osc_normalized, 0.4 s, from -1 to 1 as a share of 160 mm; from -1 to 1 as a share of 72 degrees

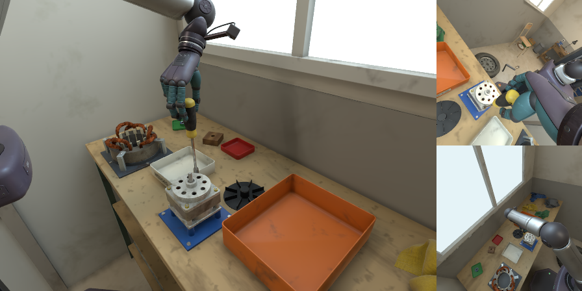R 507 -158 1125, 0 0 -100, -92 -40 0, 44, tips 15 18 125, 23 76 125, 6 77 125, -10 40 66, -21 39 59. Base. Camera 221 -652 1360, 51 69 -51, 78 -62 -5

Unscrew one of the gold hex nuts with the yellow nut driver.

[-0.007, 0.000, 0.003, 0.000, 0.000, 0.000, 0.24, -0.001, 0.031, 0.000, 0.000, -0.026, 0.000, 0.000, -0.028, 0.000, 0.000, 0.000, 0.000, 0.000, 0.000, 0.000, 0.000, 0.000, 0.000]
